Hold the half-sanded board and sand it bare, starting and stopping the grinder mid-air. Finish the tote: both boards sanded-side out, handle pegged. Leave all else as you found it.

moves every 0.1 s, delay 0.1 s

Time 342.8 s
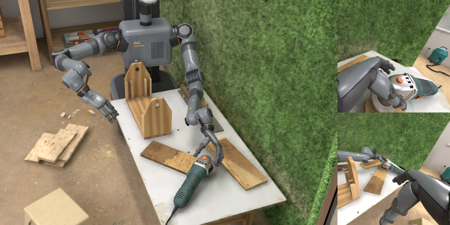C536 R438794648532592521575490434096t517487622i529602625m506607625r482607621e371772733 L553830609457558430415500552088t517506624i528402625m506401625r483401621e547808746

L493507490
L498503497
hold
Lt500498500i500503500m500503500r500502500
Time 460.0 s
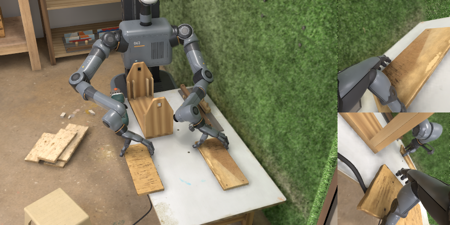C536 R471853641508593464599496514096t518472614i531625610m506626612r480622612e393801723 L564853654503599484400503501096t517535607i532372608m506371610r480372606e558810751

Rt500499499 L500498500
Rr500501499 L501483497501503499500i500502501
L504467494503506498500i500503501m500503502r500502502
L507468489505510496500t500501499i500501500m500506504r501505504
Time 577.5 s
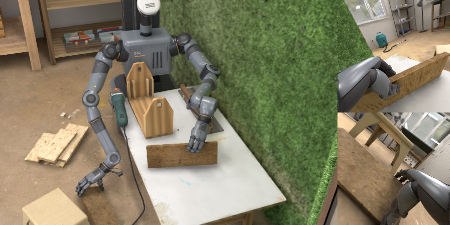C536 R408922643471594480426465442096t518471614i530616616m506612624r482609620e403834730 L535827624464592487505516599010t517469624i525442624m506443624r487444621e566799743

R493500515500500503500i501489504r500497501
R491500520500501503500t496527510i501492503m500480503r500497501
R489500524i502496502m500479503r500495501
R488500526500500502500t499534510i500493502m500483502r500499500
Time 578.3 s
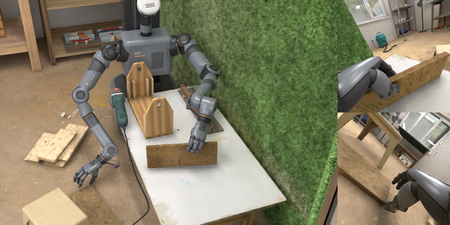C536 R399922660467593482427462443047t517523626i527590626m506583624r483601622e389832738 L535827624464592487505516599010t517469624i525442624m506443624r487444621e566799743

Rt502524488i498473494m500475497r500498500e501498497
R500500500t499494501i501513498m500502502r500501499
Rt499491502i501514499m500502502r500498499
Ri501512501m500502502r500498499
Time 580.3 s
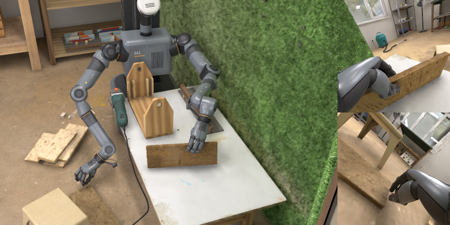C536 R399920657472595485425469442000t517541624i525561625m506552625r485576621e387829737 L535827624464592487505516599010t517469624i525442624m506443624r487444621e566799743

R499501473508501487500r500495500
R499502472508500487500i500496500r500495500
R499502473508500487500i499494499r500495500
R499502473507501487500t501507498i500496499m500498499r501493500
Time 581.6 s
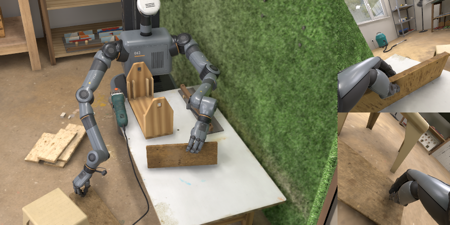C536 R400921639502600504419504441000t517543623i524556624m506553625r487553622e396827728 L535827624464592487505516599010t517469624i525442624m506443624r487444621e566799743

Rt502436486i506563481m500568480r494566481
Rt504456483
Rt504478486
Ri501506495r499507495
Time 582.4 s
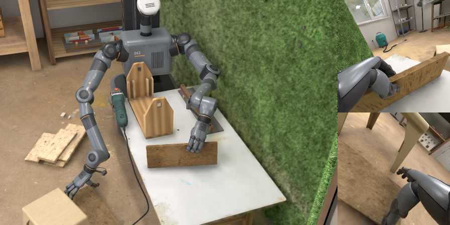C536 R400921639502600504419504441096t517464607i532629607m506631607r480631604e396827728 L535827624464592487505516599010t517469624i525442624m506443624r487444621e566799743

R501510501500499500500t500502501i500498502m500497502
R501511500t499504503i500498502m500499501 Lm500515491r499504499
R501511501t499510507i500494504m500496502
R501511500t500501500i500499500m500501500
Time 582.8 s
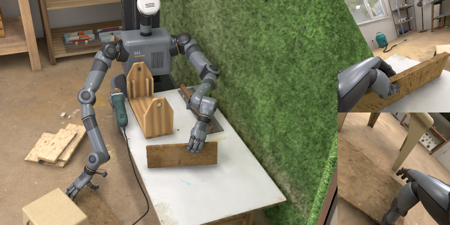C536 R400926640502600504420504441096t517468610i531626609m506628610r480626608e400829728 L535827624464592487505516599010t517469624i525442624m506443624r487444621e566799743

R500508500t500497498i500501500m500498502
Ri500502499
hold
Rt500499500
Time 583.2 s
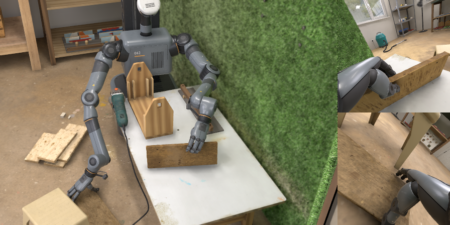C536 R400929640502600504420504441096t517469610i531625610m506627611r480626608e403831728 L535827624464592487505516599010t517469624i525442624m506443624r487444621e566799743

Rt500504505i500496504m500496504r501495504
Rt500506506m500496504
R500500500i499496504m500495504r501495504
Rt500504502i499493505m500494504r501495504
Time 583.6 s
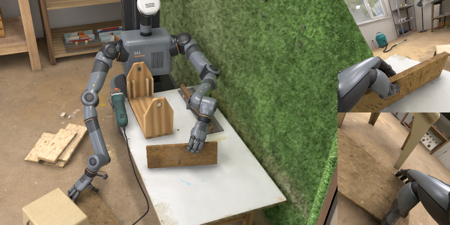C536 R400929640502600504420504441096t517472615i531622614m506623615r480622612e403831728 L535827624464592487505516599010t517469624i525442624m506443624r487444621e566799743

Rt500499499i499493504m500494503r501495504
Rt500497498i500498501m500495504r501495504
Ri500499500m500495503r501494503
Rm500495503r501494503
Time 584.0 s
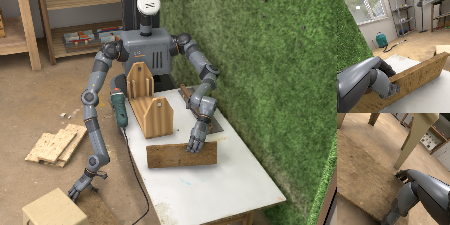C536 R400929639501600504420503441096t516471614i530618616m506618619r481616616e403831728 L535827624464592487505516599010t517469624i525442624m506443624r487444621e566799743

Rm500493504r500498501
hold
Rm500493504
Rm500491504
Rm500490504
Rm500490503
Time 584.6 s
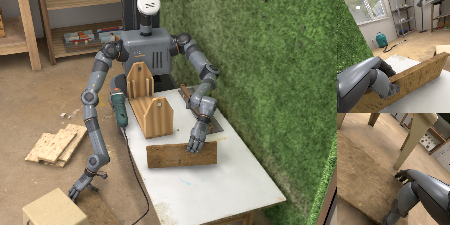C536 R400928639500600503420502441096t516470613i530618616m506616622r481613618e403831728 L535827624464592487505516599010t517469624i525442624m506443624r487444621e566799743

Rm500489503
Rm500489502 Lr499504498
hold
Rm500490502
hold
Rm500492502
Rm500497500
Rt500513506i500492503m500492501r500498501
Rt500525511i499485505m500487502r500496501
Rt500531512i499483506m500485503r500495502
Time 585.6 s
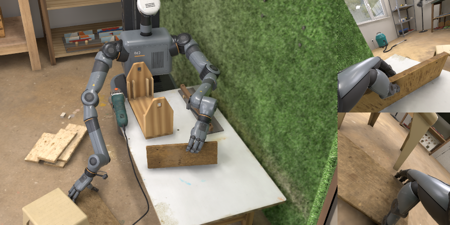C536 R400928639500600503420502441096t516473615i530615617m506614621r481613618e403831728 L535827624464592487505516599010t517469624i525442624m506443624r487445621e566799743

Rt500528510i499486505r500494502
Rt500530510i499486505m500485503 L500499500
Ri499485505 Lt504465485m500514492r499503499
Rt501531511i499485505r500494502
Rt501532511i499484505m500485503r500494502
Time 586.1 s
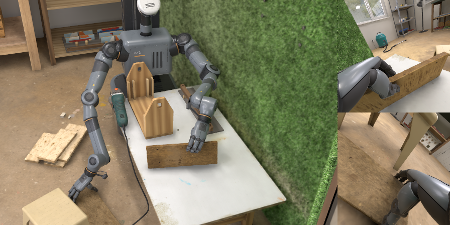C536 R400928639501600503419503441096t516474616i530613618m506613622r481612618e403831728 L535826624464592487505516599010t517469624i525442624m506443624r487444621e566799743

hold
hold
hold
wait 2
R501505505
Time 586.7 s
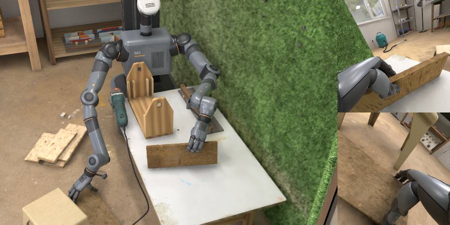C536 R400928639502600504420504441096t516474616i530613619m506613622r482612618e403831728 L535826624464592487505516599010t517469624i525442624m506443624r487444621e566799743

R501505509500501500500e491498502
R500505513500502500500e488497504
R499504515501502500500
R498504519501503500500i500485505m500485503r500494502
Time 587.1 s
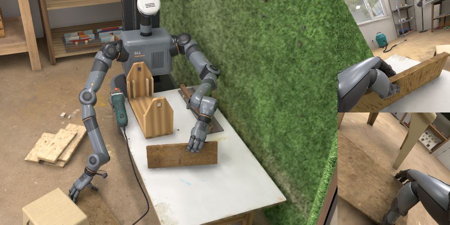C536 R400928641502600503419504442096t517474616i530613619m506612622r482612618e399830729 L535826624464592487505516599010t517469624i525442624m506443624r487444621e566799743

R496505524500504501500i500485504r500495502 L499500500
R496509529500505501500t500529508i499486504
R497511531500505502500t500526506i500487503m500489501r500500501 L499500499
R498512533501504502500t499528504i499485504m500483501r501492502
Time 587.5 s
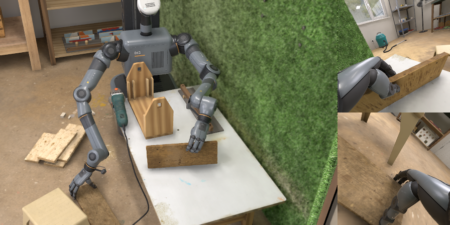C536 R398926648504600503416505446096t518488622i529607621m506607624r482607620e391828732 L535826624464592487505516599010t517469624i525442624m506443624r487444621e566798743

R499514535501503502500t499534501i498477507m500479501r501492502
R500517537502504502500t499526500i498478506m500475500r500494501 L501500500
R499520539503504501500t498525500i498477503m500476500r500497500
R497520542503504501500t498524500i498478502r500498500e487502515 L500501499
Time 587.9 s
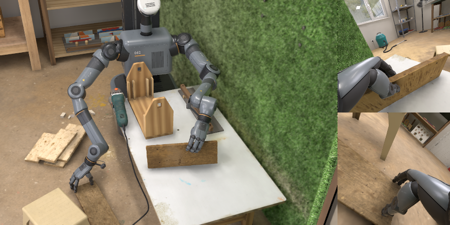C536 R397924657503600501413503451079t520507626i528600625m506604624r483600622e383826738 L535826624464592487505516599010t517469624i525442624m506443624r487444621e566798743

R496521543503505501500e487501515 L498501498
R497521544504505501500t498522499i499481501m500481499r500497500e489502515
R498522545504504501500t497521498i499481501e491503515
R498522543504503502500
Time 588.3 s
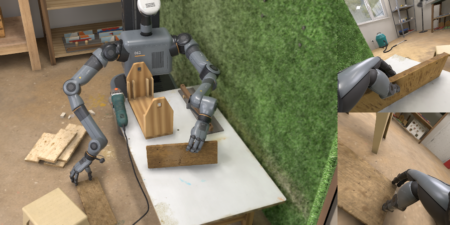C536 R395923669504600500410504457064t523515627i528594626m506597624r483598622e376824743 L535826624464592487505516599010t517469624i525442624m506443624r487444621e566799743

R497523541504503502500t496516497i498478499m500491499r500497500
R496523538t500525486i497461492m500475497r500497500
R497508530503503499500t501522487i498471492m500475497r500497500
R499507524t501520487i498471491m500474496r500497500 L501499500
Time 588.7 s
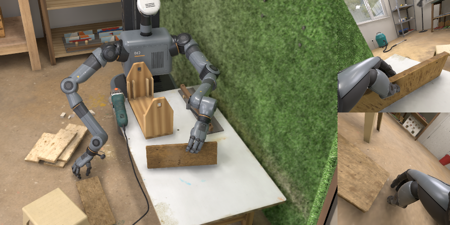C536 R393927683502600501408502460019t519539623i526575625m506574623r483594622e371824749 L535827624464592487505516599010t517469624i525442624m506443624r487444621e566799743

R500504511t500507496i499486496m500487498r500497500 L501499501
Rt501507497m500492499r500496500
Rt502509496i499487496m500494499r500496500 L500499500
Rt501507497i499488496m500494499r500497500
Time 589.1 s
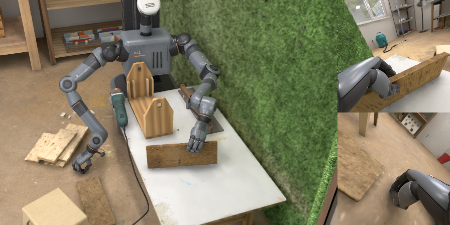C536 R393928688502600503408503462000t519549616i524557622m506551621r483593622e370823752 L535826624464592487505516599010t517469624i525442624m506443624r487444621e566798743

R500500500500500500500t500501500i499492499m500496500r500498500 L500499500
Rt499495502i500496500m500498501
Rt498489504i500500501m500500501
Rt498486505i500503502m500501502r500500499
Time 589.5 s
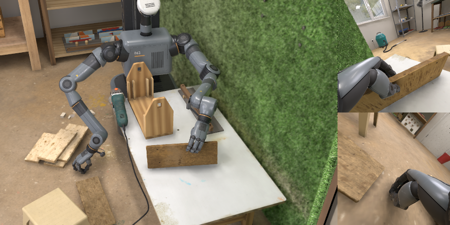C536 R393927688502600502408503462000t518546618i524556623m506549622r484590621e370823752 L535826624464592487505516599010t517469624i525442624m506443624r487444621e566798743

Rt498488504
Rt499497501i500501500m500500501r500499500
Rt502516494i499492497m500495497r500497500
Rt504529487i499485493m500492495r501494500
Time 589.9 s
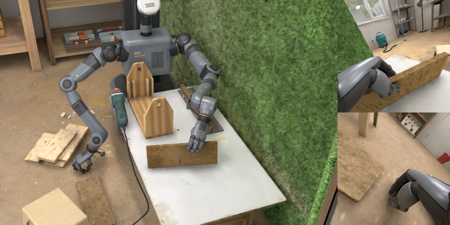C536 R393927688502600502408503462002t516534622i524556624m506550624r484589621e370823752 L535826624464592487505516599010t517469624i525442624m506443624r487444621e566798743

Rt504528487i499484493m500492495
Rt502517492i499490496m500494497r500495500
Rt501508496i500494497m500497498r500496500
R501500500t499488504i500506503m500504502r500498500
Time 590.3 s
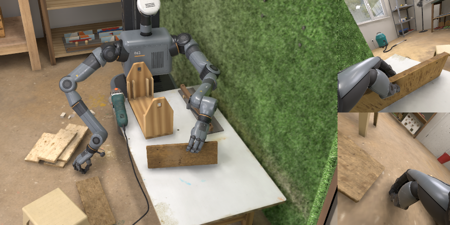C536 R393927688502600503408503462000t517545619i524553623m506548623r484583621e370823752 L535826624464592487505516599010t517469624i525442624m506443624r487444621e566798743

R502487495t499491504i500503503r500495500
R505470487r500495500
R510472473499499500500i500497500
R515488461499499501500t500501500i500496499r500495500
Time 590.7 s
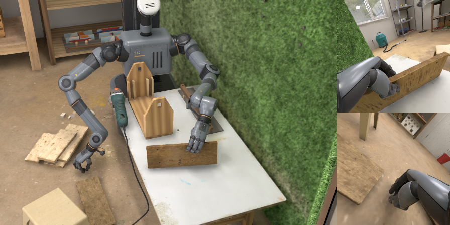C536 R394922686502600503408503462001t516536623i524557626m506551625r485578621e369820751 L535827624464592487505516599010t517469624i525442624m506443624r487444621e566798743

R518500454500499501500t500502500r500495500e527514473
R518502451499498501500i500498500r500495500e532513471
R518502452r500495500e535512472
R518502452499499501500t501502501i500499500r500495500e538511473
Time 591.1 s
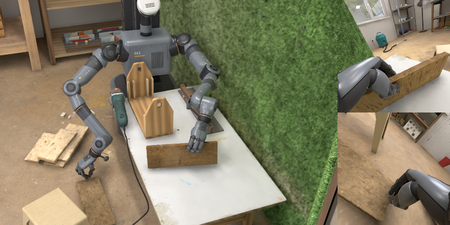C536 R401919667501600502409502460000t516537623i524553625m506551625r485572621e379825741 L535827624464592487505516599010t517469624i525442624m506443624r487444621e566798743

R519502452499499501500t501503501i500498500r500495500e543510473
R518502453499498501500r500495500e547508475
R512501469t501503499i500497499m500499499r501494500e535504484
R505500487t502516494i499490496m500495498r501490500
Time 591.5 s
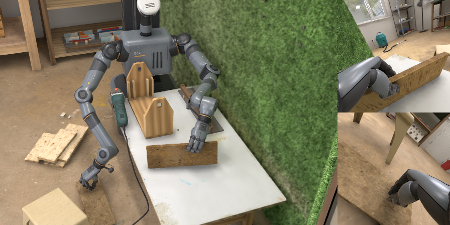C536 R409921647500600501409501458000t517539624i524552625m506552625r486567621e397829729 L535826624464592487505516599010t517469624i525442624m506443624r487444621e566799743

R499500498t503526488i499485493m500492496r501487500 L499498500
R499500500499500500500t504527487i499484492 L499499500
R499500501t503518492i499490495m500495497
Rt501502499i500504500m500511502r499512503
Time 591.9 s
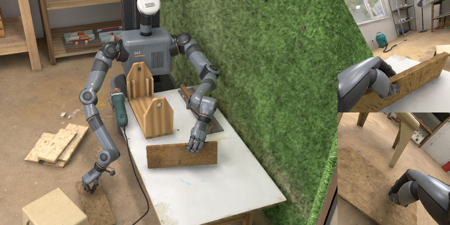C536 R410921643500600501410500457000t516543622i524550625m506550624r487554621e401829728 L535826624464592487505516599010t517469624i525442624m506443624r487444621e566798743

R501500500t499459503i504538502m500545502r496547500 L501499501
Rt497429492i507568491m500574489r493570488
Rt499429487i507568484m500566484r494562481
Rt502452481 L500498500
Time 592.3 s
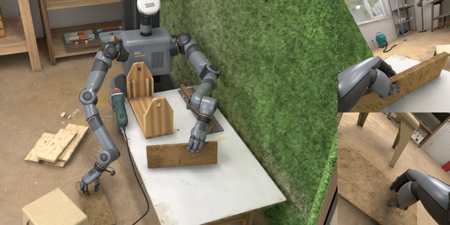C536 R410921643500600501410500457059t515512626i527585627m506590627r483594623e401829728 L535827624464592487505516599010t517469624i525442624m506443624r487444621e566798743

Rt503478486i502517489m500513491
Ri501506495m500506495r499505496
Ri501504496r500502498
hold
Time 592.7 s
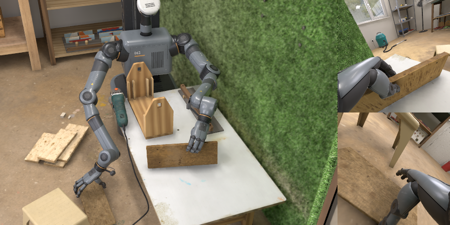C536 R410921643500600500410500457096t518477616i531627610m506629610r480630605e401829728 L535826624464592487505516599010t517469624i525442624m506443624r487444621e566798743

Rm500501499
Ri500500499
hold
R499502500t500504503i499495504m500495504r501495504
R499506500i500496503m500498501
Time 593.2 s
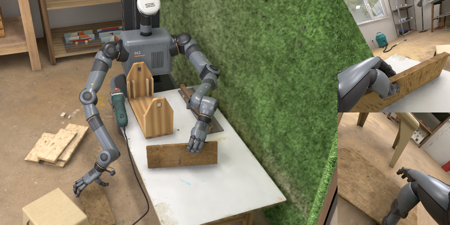C536 R410921643500600500410500457096t517463606i532630607m506631608r480631604e401829728 L535826624464592487505516599010t517469624i525442624m506443624r487444621e566798743

R500511500t500501500i500499501m500498501r500499501
R500512500499500500500t500501500i500499501m500499500r500498501
R500512500t500508505i500494503m500496502r500499501
R499513500t500501500i500499500m500500501
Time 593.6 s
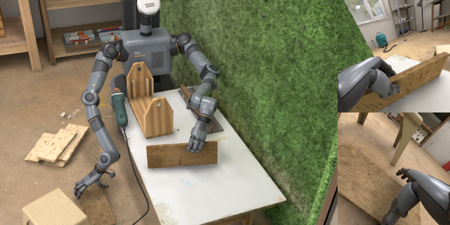C536 R410925643500600500410500457096t517466608i531627609m506628610r480627607e404831728 L535826624464592487505516599010t517469624i525442624m506443624r487444621e566798743

R500511500t500506504i500496502m500498501
R500506500t500498499i500502499m500500501
Ri500501500
Rt500498499
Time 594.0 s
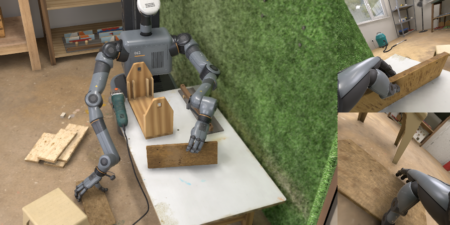C536 R410929643500600500410500457096t517470611i531623611m506626611r480626608e408833728 L535826624464592487505516599010t517469624i525442624m506443624r487444621e566798743

Rt501500500i500498502m500496503r500496503
Rt500501500i500496503m500495504r501495504 Lt504464484m500513493r499503499
Ri500496504m500495504
Rt500501500i500496503m500495503r500496504
